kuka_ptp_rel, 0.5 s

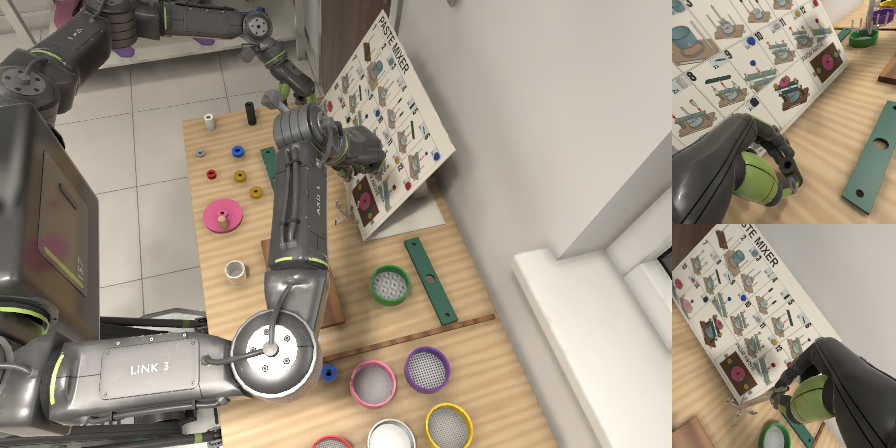R joints 94 14 -83 89 63 -73 52, 541 63 242, 3 1 -100, 90 43 3, 0, tips 16 38 124, 17 55 126, 6 45 63, -10 43 56, -22 42 51. L joints 59 68 -71 72 123 -54 -38, 500 388 58, -16 -33 -93, -87 49 -2, 18, tips 15 -30 125, 24 -64 125, 6 -63 126, -10 -40 66, -21 -40 59. Torso joints 389. Base. Camera 366 -435 916, 15 51 -85, 97 -26 2

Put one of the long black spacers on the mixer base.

R: PTP_REL {A1 -3.23, A2 15.72, A3 4.20, A4 19.86, A5 8.59, A6 4.04, A7 -15.29}
L: PTP_REL {A1 -0.13, A2 -0.11, A3 0.03, A4 -0.31, A5 0.16, A6 -0.04, A7 -0.29}
L: GRIP(1.4)
L: SET_thumb({thumb_x 0.2, thumb_y -1.3, thumb_z -0.9})
L: SET_index({index_x 0.0, index_y 1.5, index_z -0.6})
L: SET_middle({middle_x 0.1, middle_y 0.3, middle_z -1.2})
L: SET_ring({ring_x 0.1, ring_y -0.5, ring_z -4.3})
L: SET_little({little_x -0.2, little_y 0.1, little_z -3.0})
